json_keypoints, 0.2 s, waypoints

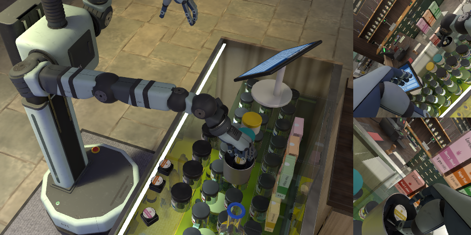R 782 -199 92, 14 -1 -99, 99 -8 14, 25, tips 13 13 105, 13 65 106, 5 36 62, -8 34 55. L 487 33 348, 0 0 -100, -100 0 0, 81, tips 13 10 103, 18 -89 104, 3 -89 105, -11 -90 102. Camera 874 -913 975, -26 64 -72, 93 38 0
{"right": {"points": [764.8, -198.2, 210.5, 759.6, -197.4, 88.5, 804.2, -201.1, 95.0], "thumb": [12.7, 13.1, 104.7], "index": [13.2, 65.5, 105.6], "middle": [5.2, 36.4, 62.1], "ring": [-8.3, 33.9, 55.3]}, "left": {"points": [487.3, 33.1, 467.9, 436.6, 33.4, 348.1, 537.2, 33.4, 347.7], "thumb": [12.6, 10.3, 103.3], "index": [17.8, -89.0, 104.3], "middle": [3.4, -89.5, 105.3], "ring": [-10.6, -90.1, 102.1]}}

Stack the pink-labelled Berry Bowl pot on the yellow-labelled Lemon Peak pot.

{"right": {"points": [752.4, -210.1, 231.7, 746.2, -209.8, 109.8, 791.2, -213.5, 116.0], "thumb": [12.7, 13.4, 104.7], "index": [13.4, 65.0, 105.5], "middle": [5.2, 36.4, 62.2], "ring": [-8.3, 34.2, 54.9]}, "left": {"points": [486.2, 33.8, 468.0, 435.7, 33.9, 348.1, 536.3, 33.9, 348.0]}}
